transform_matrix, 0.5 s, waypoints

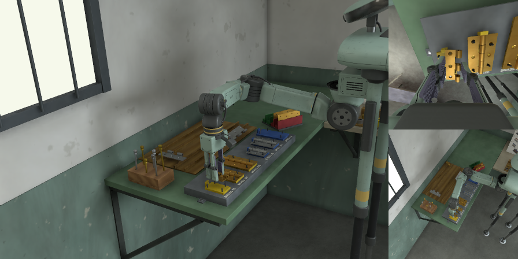R 515 446 86, -2 -1 -100, -15 -99 1, 33. Base. Camera -169 1510 768, 54 -75 -38, -83 -56 -6
matrix: 0.989 -0.148 -0.019 0.515 -0.148 -0.989 -0.011 0.446 -0.017 0.014 -1.000 0.086; gripper: 0.033
base: 0.000 0.000 0.000

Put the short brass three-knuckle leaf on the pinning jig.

matrix: 1.000 -0.004 0.000 0.504 -0.004 -1.000 0.000 0.473 0.000 0.000 -1.000 0.075; gripper: 0.024
